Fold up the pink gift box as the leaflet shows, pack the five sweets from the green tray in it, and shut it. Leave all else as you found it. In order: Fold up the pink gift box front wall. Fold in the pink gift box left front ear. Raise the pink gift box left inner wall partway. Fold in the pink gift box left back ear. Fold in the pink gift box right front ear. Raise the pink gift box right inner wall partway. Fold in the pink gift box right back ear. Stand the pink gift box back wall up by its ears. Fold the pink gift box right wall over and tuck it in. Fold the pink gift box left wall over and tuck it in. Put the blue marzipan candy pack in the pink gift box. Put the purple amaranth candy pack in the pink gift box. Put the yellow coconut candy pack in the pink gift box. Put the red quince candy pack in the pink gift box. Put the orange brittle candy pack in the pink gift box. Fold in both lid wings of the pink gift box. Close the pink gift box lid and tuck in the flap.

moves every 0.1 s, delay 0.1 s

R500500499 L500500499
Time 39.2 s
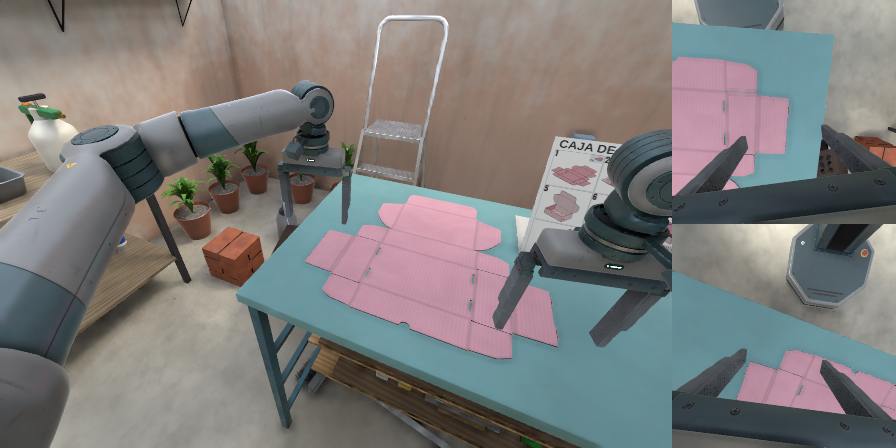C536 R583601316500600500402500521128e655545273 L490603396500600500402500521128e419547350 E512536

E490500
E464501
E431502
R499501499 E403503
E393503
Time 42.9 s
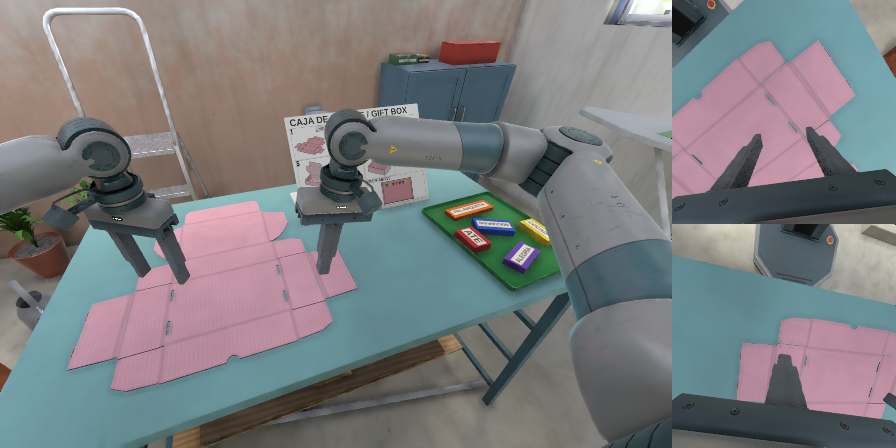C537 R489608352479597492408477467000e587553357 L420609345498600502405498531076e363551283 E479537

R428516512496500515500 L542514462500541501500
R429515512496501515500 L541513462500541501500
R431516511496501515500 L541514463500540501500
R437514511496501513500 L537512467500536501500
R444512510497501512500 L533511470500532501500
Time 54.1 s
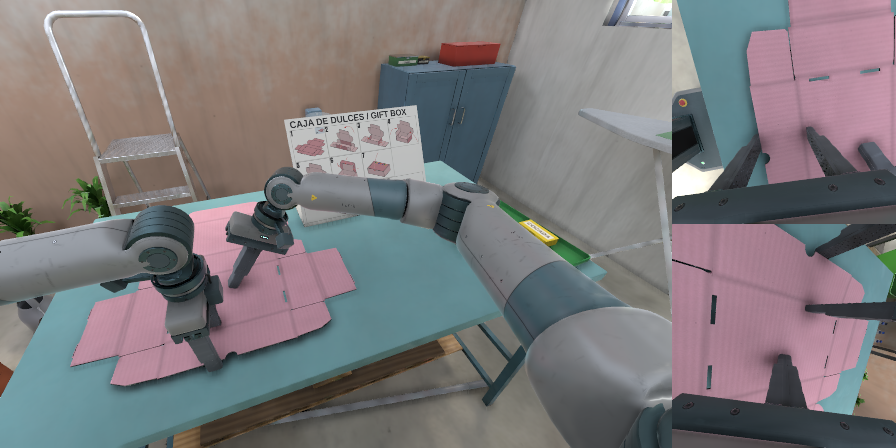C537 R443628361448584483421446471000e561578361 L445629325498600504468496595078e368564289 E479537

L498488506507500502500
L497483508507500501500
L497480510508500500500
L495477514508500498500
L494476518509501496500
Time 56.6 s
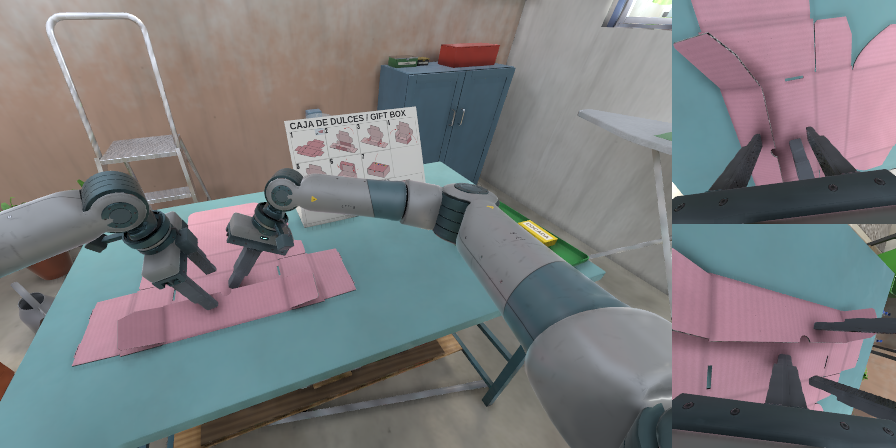C537 R442628362448584483421446471000e561578361 L435621353518596522469484594077e361566282 E479537

hold
hold
hold
hold
hold
hold
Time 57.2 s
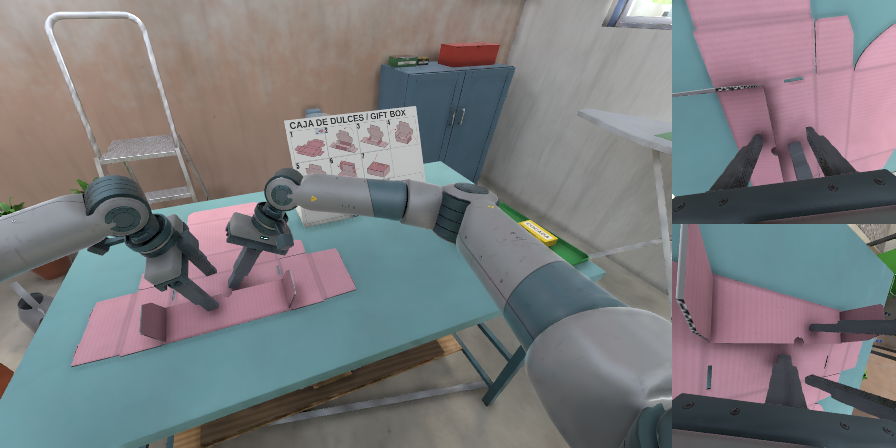C537 R442628361448584483421445471000e561578361 L435623354517596523468483593077e361566281 E479537

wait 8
L498518504
L498514504505500502500
L498508503506500502500
L500496499508500502500
L501484493508500503500
L505475484508500504500e494481494
L508472474505499506500
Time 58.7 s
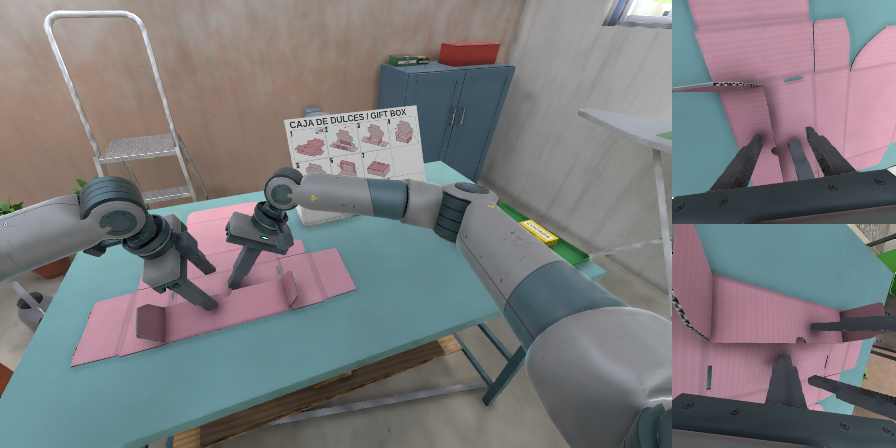C537 R443628360448584482421445471000e561578360 L436619352515595528469477592077e360564279 E479537

L512474464500499506500
L514476459495498505500
L512475463492499503500
L509474471490499502500
L505481483
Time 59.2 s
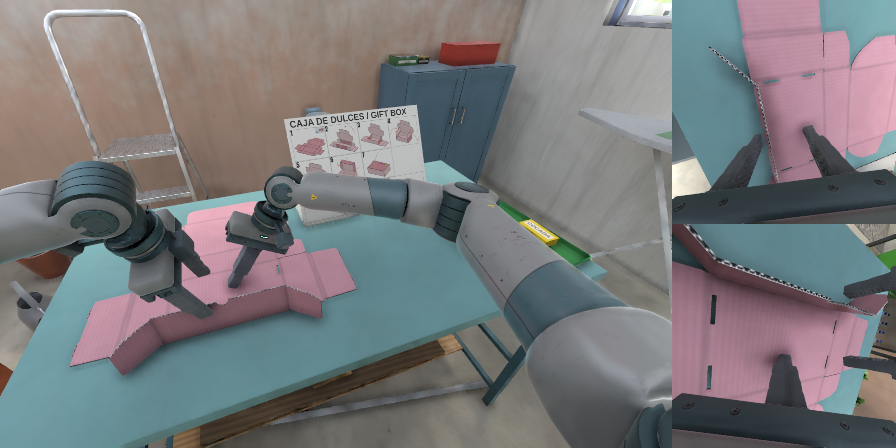C537 R443628360448584482421445471000e561578360 L441607337508596526468478592076e361553281 E479537

L503490492
L501498497498500500500
hold
hold
L491503488497500500460
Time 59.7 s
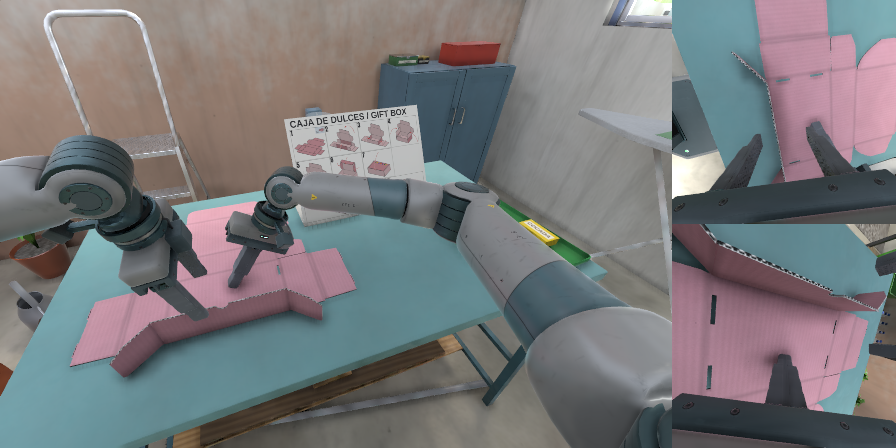C537 R443628360448584482421446471000e561578360 L442603334508598521468483593076e362551282 E479537

L482505475494500500460
L473507463491499501460
L469509456490500501460
L467515453489500501465
L466523454489500500500
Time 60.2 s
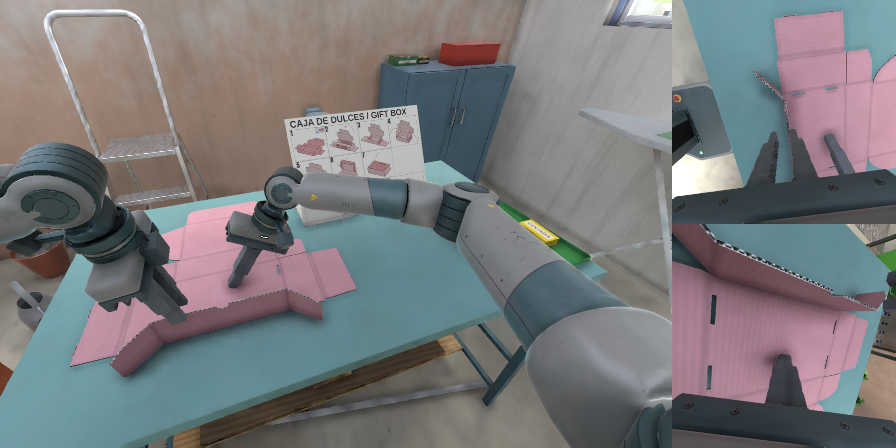C537 R443628360448584482421445471000e561578360 L433605322507599511468491594000e354552271 E479537

L473536467491499500500
L477544484e488522478
L468540499
L454529509500500500500
L451516519501500497500
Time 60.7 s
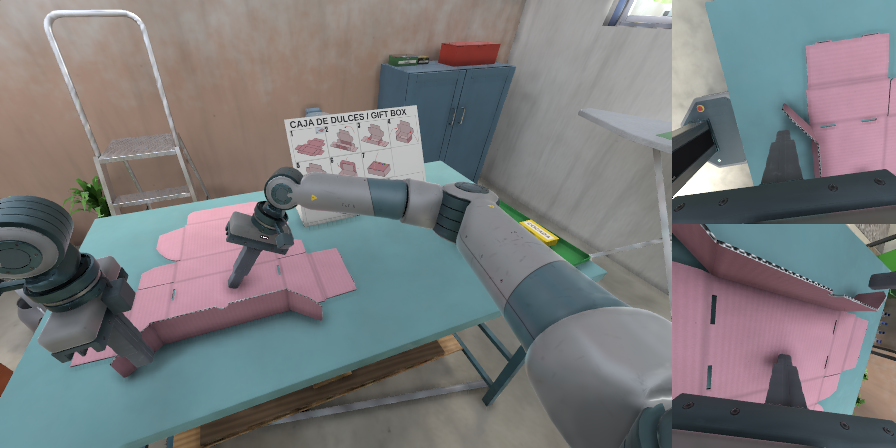C537 R442628360448584482421445471000e561578360 L420620312507600502468501595000e347561258 E479537

L461508529502497494500
L477503538501478491500
L490501541498459489500
L500501537496452489500e504503509
L507501530495457490500
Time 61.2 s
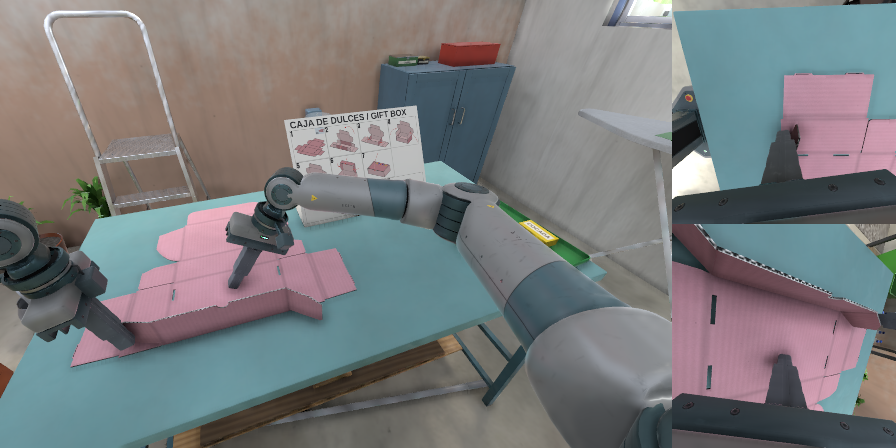C537 R443628361448584482421446471000e561578361 L407623325517598505442506581000e346564255 E479537

L511501523495463491500
L513501521494465492500
L521501520492457491500
L530501520488448490500
L537501513486443491500e510500520
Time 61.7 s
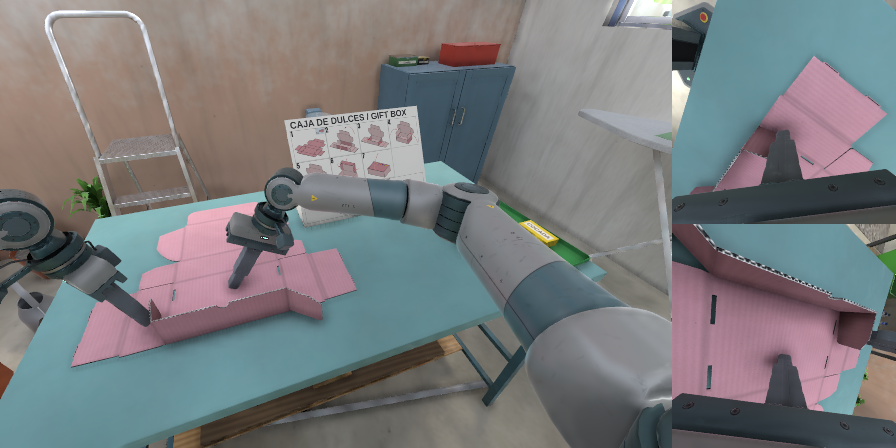C537 R443628361449584483421446471000e561578361 L413623336526596508408522532000e349566261 E479537

L538501506485444492500e510499519
L535501496489460495500e509497516
L531501491494478497500
L524501488
L518501487
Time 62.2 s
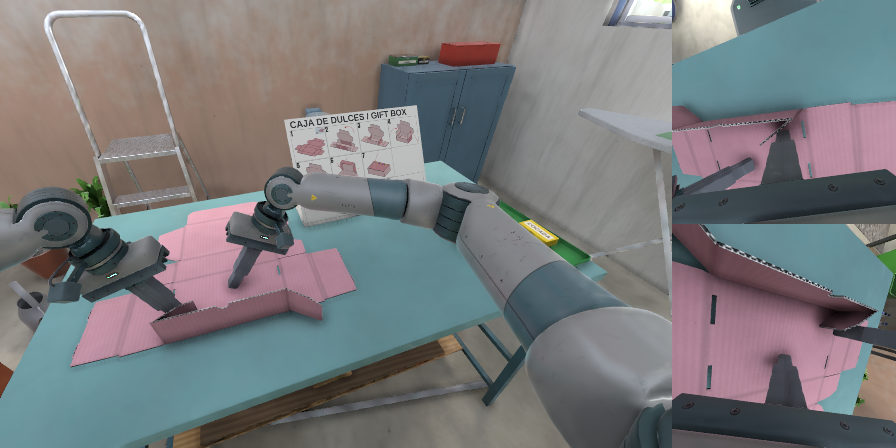C537 R443628360448584482421446471000e561578360 L428623336529595510410530470000e352565267 E479537

L511501490
L504501495
L491501506
L479502514
L466502516
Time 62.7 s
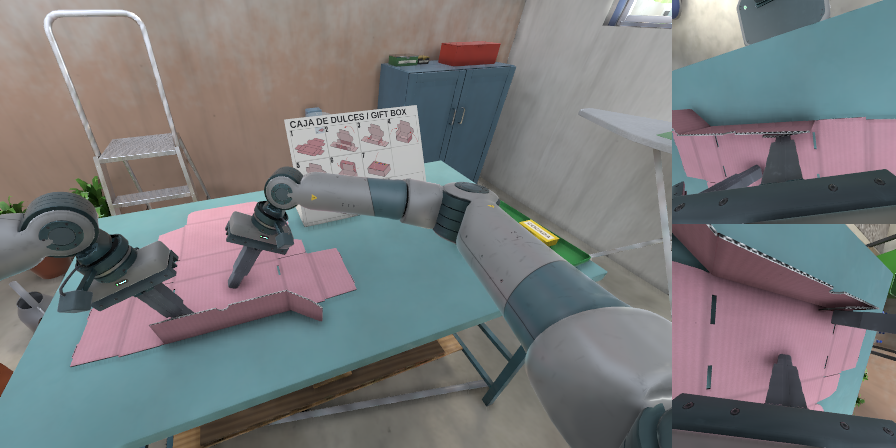C537 R443628360448584482421445471000e561578360 L430622335529595510410531469000e352565267 E479537

L459502510
L457501499499500502500
L459501490499500504500
L472501489
L485501492499500502500
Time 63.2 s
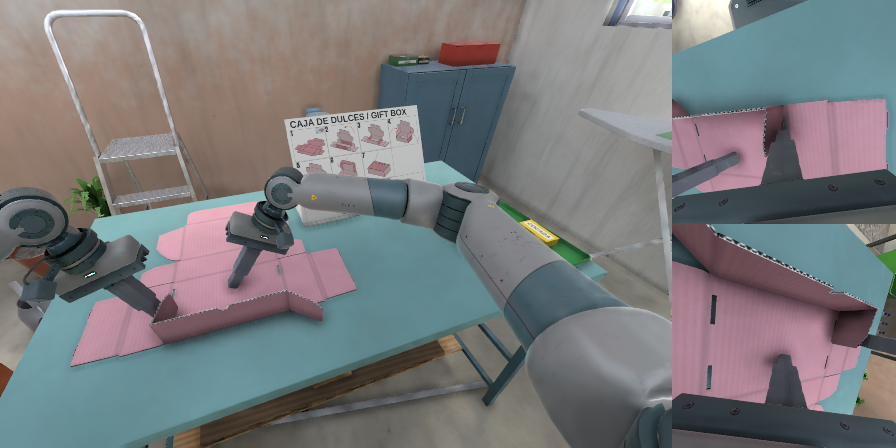C537 R443628360448584482421446471000e561578360 L413623336527596509409528469000e348564259 E479537

hold
hold
hold
hold
hold
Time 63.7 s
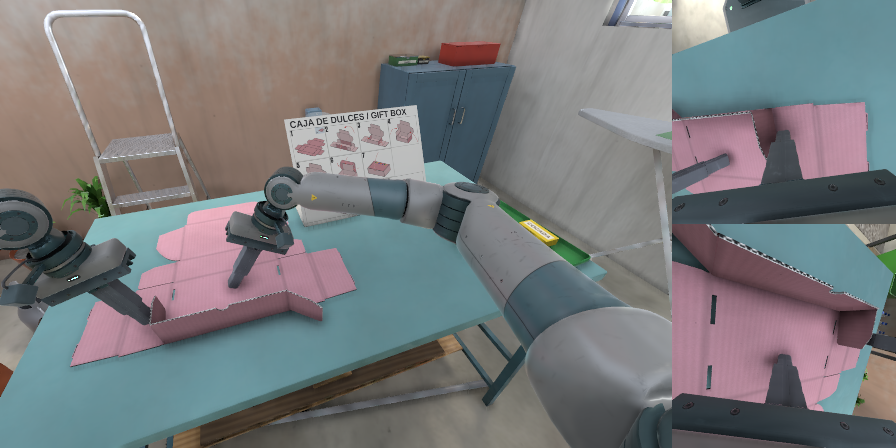C537 R443628360448584482421446471000e561578360 L411623335526596508409527469000e347564258 E479537

L488499500499500504500e500491501
L475498500498500507540
L463496500497500510540
L456498500496500511540
L450500502496500512539
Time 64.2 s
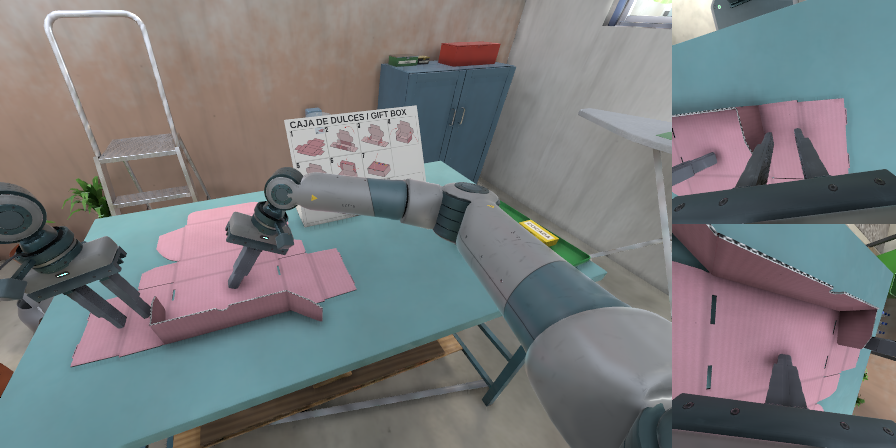C537 R443628361448584482421446471000e561578361 L401622335517598506407518468046e347561258 E479537

L446506503496500511500
L457516503497500509500
L472524503498500506500
L489523502
L498516502
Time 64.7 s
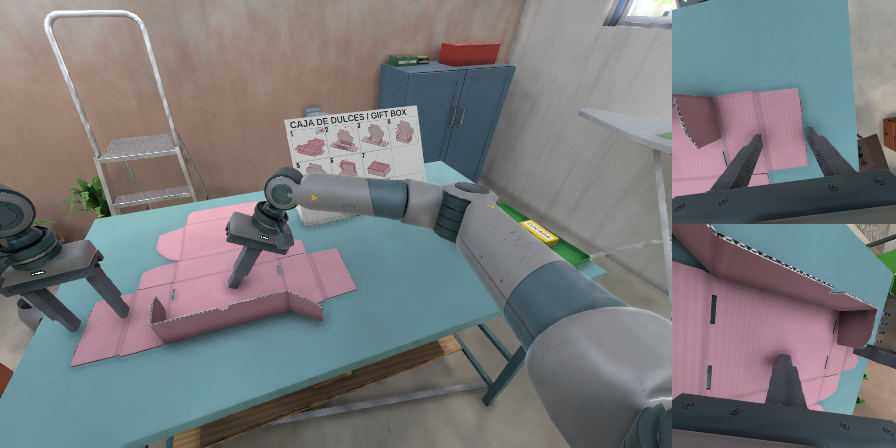C537 R443628360448584482421446471000e561578360 L385628336505600501405506468076e347562258 E479537

L504508502
L507503502
L509503503
L510502503
L508500502
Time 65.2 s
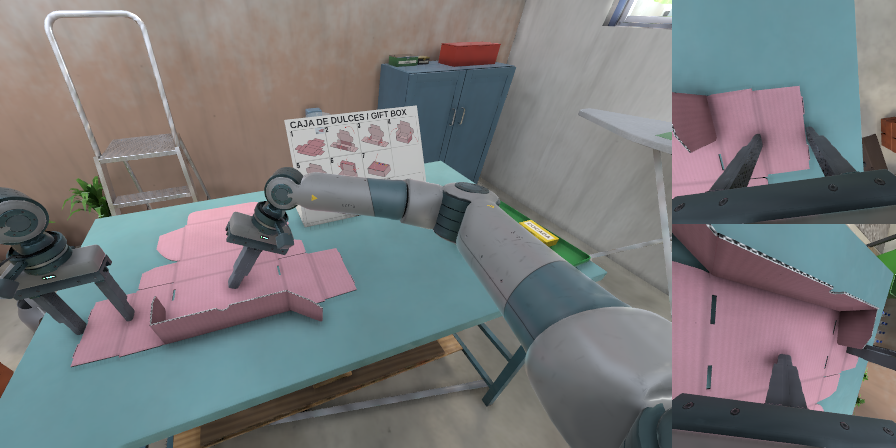C537 R443628361449584483421446471000e561578361 L386629337504600501405504468077e348562260 E479537

L506497502
L506493502
L506488502e500491501
L508484502501500497500
L511481503502500494500
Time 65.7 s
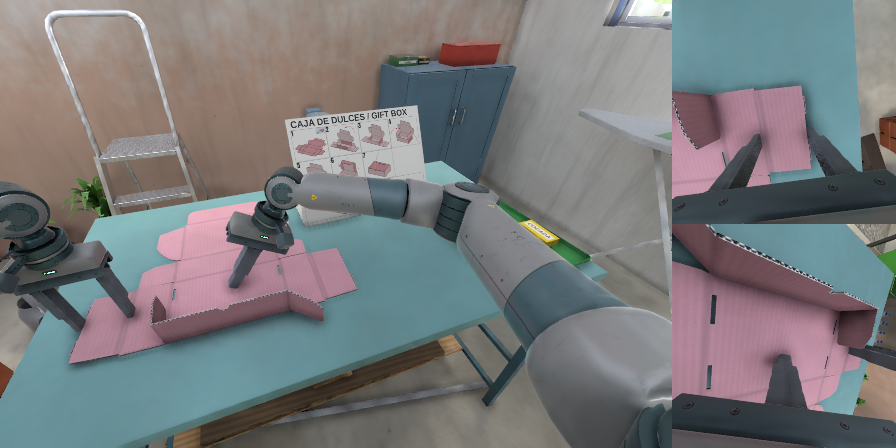C537 R443627361449584483421446471000e561577361 L387625337504600501405504468078e348559260 E479537

L516478505503500491500
L520477506504500489500
L526478508504500487507
L532481510505501485500
L537486512506501482500
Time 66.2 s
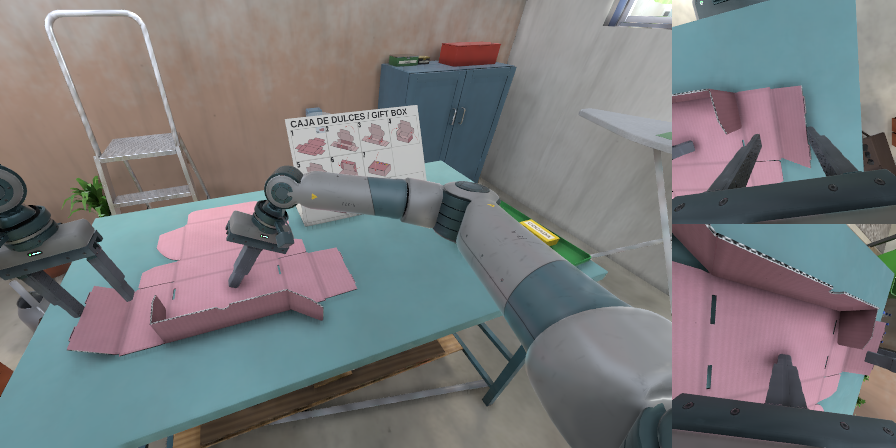C537 R443627361449584483421446471000e561577361 L392614339514599505407515468080e348557260 E479537

L541493513507501479500
L541502513508501478500
R500515497499500498500 L537511512507501478500
L526517509505500482500
L512519504503500489500
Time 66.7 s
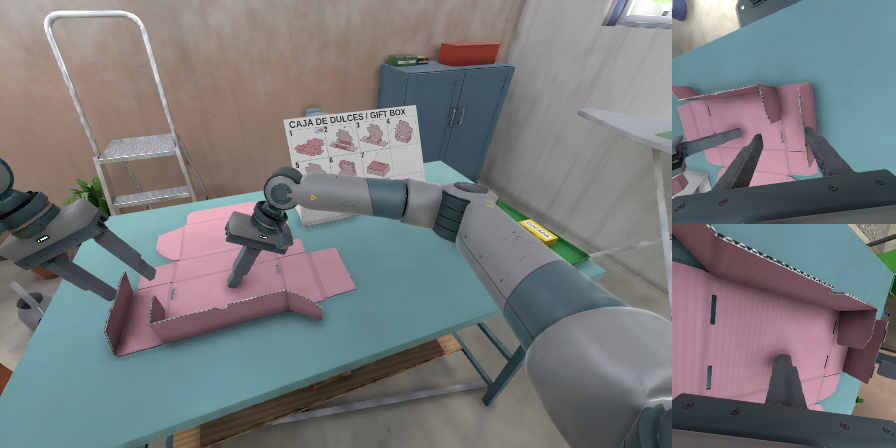C537 R442627361448584483421445471000e560578361 L406610344537592512413539470076e347561259 E479537

L495509498501500499500
L481498493498500509500e499486499
L470501489495500517500
L464506488494500520500
L461505487494500518500
